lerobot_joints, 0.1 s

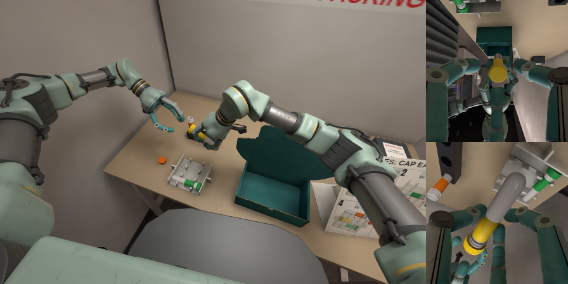R joints 71 9 -73 96 -139 92 69, 493 124 198, 12 45 -88, -96 27 0, 23, tips 0 -24 147, 13 11 144, -13 11 144. L joints 88 48 -101 66 -62 97 -7, 528 235 235, -22 -76 -61, 91 7 -42, 51, tips 0 33 146, 29 -17 146, -29 -17 147. Torso joints 434. Base. Camera 104 17 666, 63 12 -77, 19 -98 0
{"right_j1.pos": 70.7, "right_j2.pos": 9.3, "right_j3.pos": -72.8, "right_j4.pos": 95.7, "right_j5.pos": -139.0, "right_j6.pos": 92.2, "right_j7.pos": 69.0, "right_grip.pos": 16, "right_thumb_x.pos": 0.0, "right_thumb_y.pos": -23.7, "right_thumb_z.pos": 146.5, "right_index_x.pos": 13.0, "right_index_y.pos": 11.3, "right_index_z.pos": 144.1, "right_middle_x.pos": -12.9, "right_middle_y.pos": 11.3, "right_middle_z.pos": 143.7, "left_j1.pos": 87.5, "left_j2.pos": 47.9, "left_j3.pos": -101.4, "left_j4.pos": 66.0, "left_j5.pos": -62.1, "left_j6.pos": 96.9, "left_j7.pos": -7.2, "left_grip.pos": 36, "left_thumb_x.pos": 0.0, "left_thumb_y.pos": 33.4, "left_thumb_z.pos": 146.2, "left_index_x.pos": 29.3, "left_index_y.pos": -16.9, "left_index_z.pos": 146.5, "left_middle_x.pos": -29.3, "left_middle_y.pos": -16.9, "left_middle_z.pos": 146.7, "t1.pos": 434.5, "forward.pos": 0.0, "left.pos": 0.0, "turn_left.pos": 0.0}

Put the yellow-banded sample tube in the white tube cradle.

{"right_j1.pos": 72.9, "right_j2.pos": 2.1, "right_j3.pos": -80.0, "right_j4.pos": 89.5, "right_j5.pos": -140.3, "right_j6.pos": 96.8, "right_j7.pos": 68.9, "right_grip.pos": 6, "right_thumb_x.pos": 0.0, "right_thumb_y.pos": -11.7, "right_thumb_z.pos": 142.0, "right_index_x.pos": 6.4, "right_index_y.pos": 3.5, "right_index_z.pos": 140.3, "right_middle_x.pos": -8.0, "right_middle_y.pos": 3.6, "right_middle_z.pos": 140.0, "left_j1.pos": 90.2, "left_j2.pos": 51.1, "left_j3.pos": -107.2, "left_j4.pos": 76.1, "left_j5.pos": -72.7, "left_j6.pos": 84.9, "left_j7.pos": 10.4, "left_grip.pos": 36, "left_thumb_x.pos": 0.0, "left_thumb_y.pos": 32.9, "left_thumb_z.pos": 146.2, "left_index_x.pos": 29.0, "left_index_y.pos": -16.9, "left_index_z.pos": 146.4, "left_middle_x.pos": -28.9, "left_middle_y.pos": -16.8, "left_middle_z.pos": 146.6, "t1.pos": 434.5, "forward.pos": 0.0, "left.pos": 0.0, "turn_left.pos": 0.0}
